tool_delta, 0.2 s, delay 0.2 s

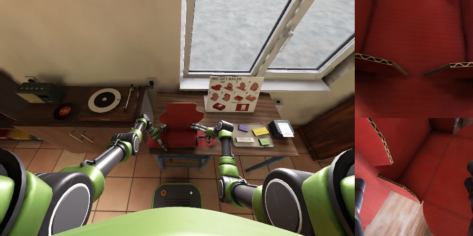R 145 866 424, -78 52 33, -48 -85 20, 126, tips 0 -74 146, 12 74 147, -12 74 147. L -74 928 404, 73 68 3, 3 1 -100, 126, tips 0 98 130, 12 -101 129, -12 -84 141. Base. Head 0 58. Camera 946, 0 85 53, 100 0 0

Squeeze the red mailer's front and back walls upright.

R502489507496501499500t500470480i500500500m500500500 L501500498499500500500t500492505i500506505m500506503 B500500500
